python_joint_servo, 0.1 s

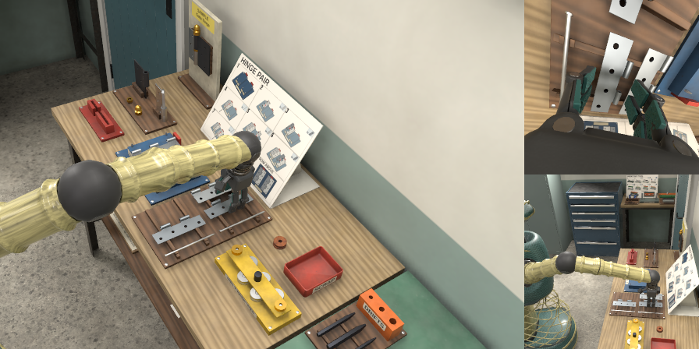R joints 133 36 17 73 -28 -64 12, 871 -472 51, 5 20 -98, 24 95 21, 61. Torso joints 439. Base. Camera 19 -1196 1216, 59 43 -69, 65 -75 9
arm.servo_j([2.317, 0.627, 0.293, 1.269, -0.481, -1.111, 0.202])
arm.gripper.move(0.061)
torso.move(0.439)
base.move(0.000, 0.000, 0.000)

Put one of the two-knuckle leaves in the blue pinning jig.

arm.servo_j([2.300, 0.624, 0.291, 1.279, -0.479, -1.084, 0.203])
